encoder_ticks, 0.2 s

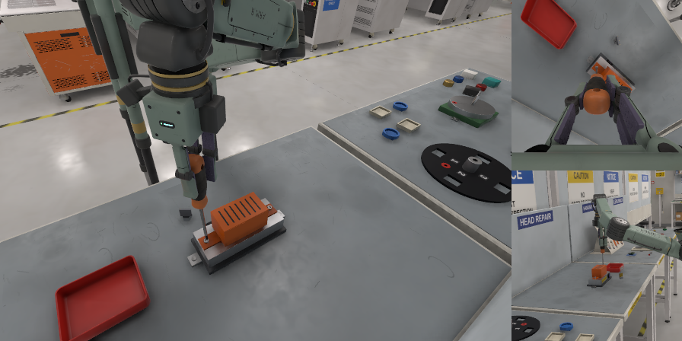R joints -27 110 72 85 71 109 76, 716 -169 217, 0 0 -100, -64 77 0, 31. Torso joints 604. Base. Camera 1000 -266 499, -60 44 -67, 56 83 4
1746,3295,2864,3011,2856,3290,2912,31,604,0,0,2048

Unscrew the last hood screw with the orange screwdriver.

1746,3290,2858,3014,2861,3295,3255,0,605,0,0,2048
